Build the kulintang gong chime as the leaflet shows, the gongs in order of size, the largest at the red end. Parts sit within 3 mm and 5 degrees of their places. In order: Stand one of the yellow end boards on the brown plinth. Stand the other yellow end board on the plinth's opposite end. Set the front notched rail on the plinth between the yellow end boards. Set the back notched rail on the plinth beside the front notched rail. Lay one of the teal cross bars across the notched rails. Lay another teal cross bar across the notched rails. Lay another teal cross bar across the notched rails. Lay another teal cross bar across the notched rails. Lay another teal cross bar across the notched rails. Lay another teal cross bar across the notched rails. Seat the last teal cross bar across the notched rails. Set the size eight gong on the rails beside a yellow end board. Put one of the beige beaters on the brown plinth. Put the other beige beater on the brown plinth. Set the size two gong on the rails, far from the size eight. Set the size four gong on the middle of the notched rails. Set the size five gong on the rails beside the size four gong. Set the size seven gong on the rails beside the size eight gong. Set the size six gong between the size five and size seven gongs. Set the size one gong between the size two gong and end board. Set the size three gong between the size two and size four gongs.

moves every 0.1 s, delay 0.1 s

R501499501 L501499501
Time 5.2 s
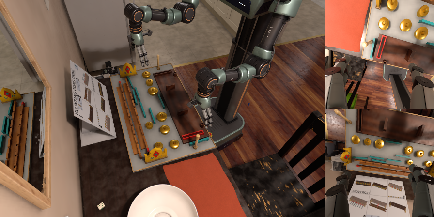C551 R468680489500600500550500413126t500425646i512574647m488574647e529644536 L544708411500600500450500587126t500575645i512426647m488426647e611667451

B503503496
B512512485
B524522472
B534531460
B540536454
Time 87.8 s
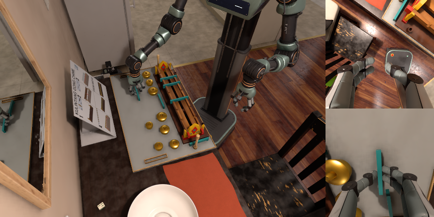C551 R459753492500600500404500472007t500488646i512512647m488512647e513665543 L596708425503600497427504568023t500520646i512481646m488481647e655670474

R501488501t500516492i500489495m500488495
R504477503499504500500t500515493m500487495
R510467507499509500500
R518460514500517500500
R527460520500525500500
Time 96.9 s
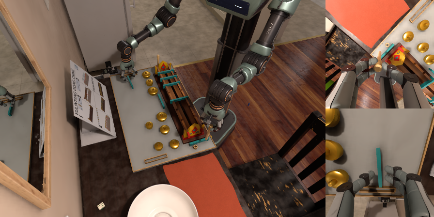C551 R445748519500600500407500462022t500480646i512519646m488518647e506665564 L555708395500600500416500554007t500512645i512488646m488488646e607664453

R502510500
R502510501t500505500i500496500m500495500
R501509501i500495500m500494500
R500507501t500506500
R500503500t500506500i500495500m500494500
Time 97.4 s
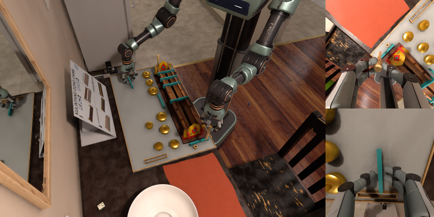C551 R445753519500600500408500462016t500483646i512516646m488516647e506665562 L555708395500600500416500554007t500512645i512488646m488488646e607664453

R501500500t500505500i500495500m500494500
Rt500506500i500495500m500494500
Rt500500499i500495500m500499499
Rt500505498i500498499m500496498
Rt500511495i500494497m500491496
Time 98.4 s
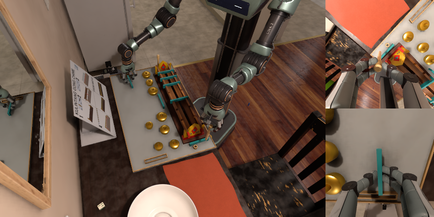C551 R445752519500600500408500462005t500489645i512511646m488510647e506665563 L555708395500600500416500554007t500512645i512488646m488488646e607664453

R501473501
R501480500
R501489501
Lt500487495m500512495
hold
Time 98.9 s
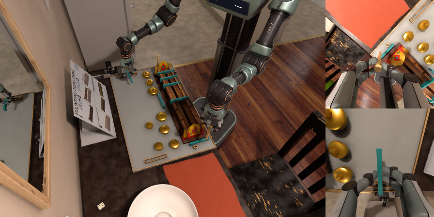C551 R445741519500600499408500462005t500489645i512511646m488510647e507666568 L555708395500600500416500554007t500512645i512488646m488488646e607664453

R500499500
hold
hold
B500504507
B501510521
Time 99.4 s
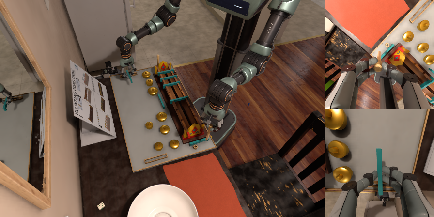C551 R445741519500600500408500462005t500489645i512511646m488510647e506665568 L555708395500600500416500554007t500512645i512488646m488488646e607664453

L502499499 B502518536
B502525549
B502531559
B502535568
B502537573
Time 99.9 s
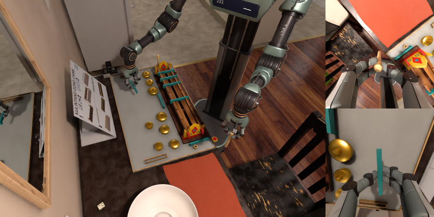C551 R456741491501600499414500449005t500489645i512511646m488510647e511666547 L582708383501600500409501541007t500512645i512488646m488488646e626664448

B502538576
B502537574
B502534568
B502531561
B502525550
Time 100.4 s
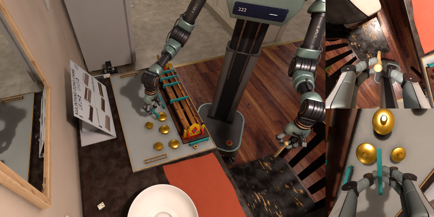C551 R488741442500600500430500428005t500489645i512511646m488510647e525665511 L638708370500600500401500516007t500512645i512488646m488488646e663664445

B501518537
B501512524
hold
hold
hold
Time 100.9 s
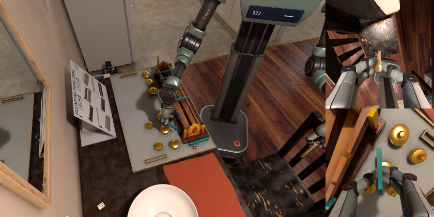C551 R507741423500600500439500420005t500489645i512511646m488510647e535665496 L665708370500600500400500504007t500512645i512488646m488488646e680664447

hold
hold
hold
R502492501
R501486504500498500500
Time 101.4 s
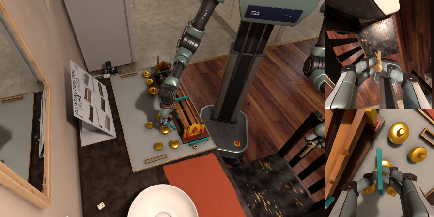C551 R506741423500600500439500421005t500489645i512511646m488510647e535665496 L663708370500600500400500504007t500512645i512488646m488488646e680664447

R501478515499491500500
R505474527499483501500
R513480539499472501500
R522491545499464501500
R532497540498460500500
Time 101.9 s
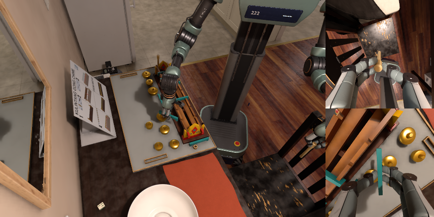C551 R508731433499600498460498408005t500489645i512511646m488510647e531666511 L663708370500600500400500504007t500512645i512488646m488488646e680664447

R540499533498460500500
R540499521498466500500
R536500512499473500500
R524501505499483499500
R513502503500492499500
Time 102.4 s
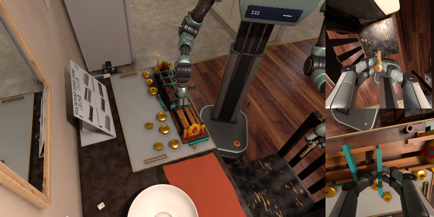C551 R527731448501600495523495403005t500489645i512511646m488510647e538667529 L663708370500600500400500504007t500512645i512488646m488488646e680664447

R505502502
R502501501500499500500
hold
hold
R500500501
